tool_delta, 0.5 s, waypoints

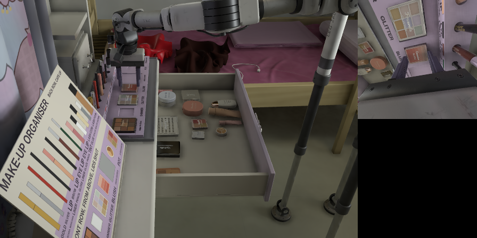R -163 636 1109, -1 100 -1, -100 -1 -3, 51. Base. Camera 804, 1 58 81, 100 -2 0

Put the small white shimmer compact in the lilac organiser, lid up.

R501500500500500500495
